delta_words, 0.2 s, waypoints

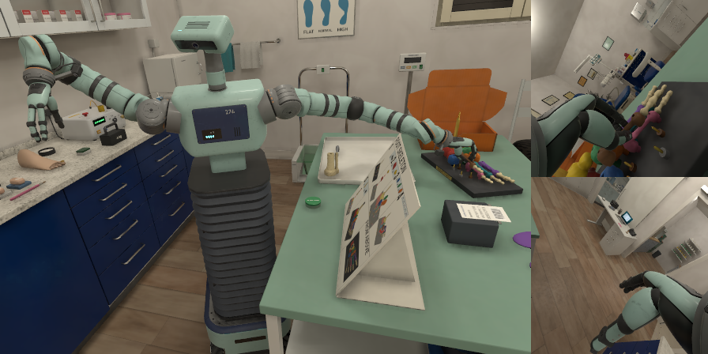R -545 204 768, 0 100 0, 11 0 -99, 81, tips 13 -10 103, 18 89 104, 3 90 105. L 705 516 1092, 44 90 8, -90 43 10, 5, tips 13 -30 104, 17 -48 105, 3 -48 105. Base. Camera 600, -3 44 90, 100 8 0

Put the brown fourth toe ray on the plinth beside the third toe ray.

R right 0 tipaway 0t500500500 L right 1 down 11 near 2 cw 1 close 5t501490496i500506498m500504499 B500500500
